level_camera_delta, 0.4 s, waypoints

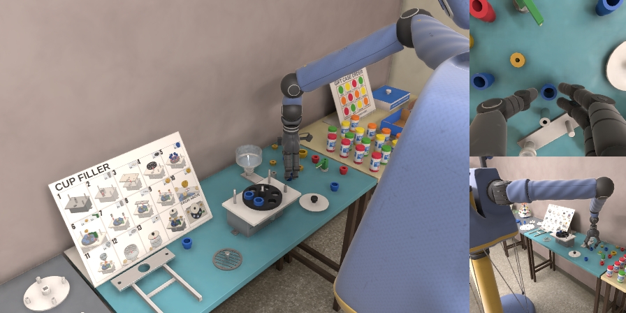R 202 921 1409, 1 100 0, 8 0 -100, 36, tips 0 -30 176, 15 28 178, -15 29 178. Base. Camera 961, -1 52 86, 100 1 0

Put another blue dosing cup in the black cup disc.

R500510500500500501498t500502500i500497500m500497500 B500500500
